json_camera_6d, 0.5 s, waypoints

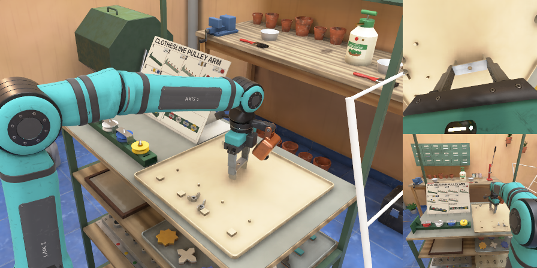R 110 89 1111, -2 87 49, 54 -40 74, 72. Camera 667, 2 -87 -49
{"arm": {"position": [0.110, 0.089, 1.111], "rotation": [-0.840, -0.280, 0.464, 0.542, -0.403, 0.738], "gripper": 0.072}}

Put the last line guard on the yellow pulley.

{"arm": {"position": [-0.021, 0.030, 1.125], "rotation": [-1.000, -0.015, -0.002, 0.006, -0.496, 0.868], "gripper": 0.060}}
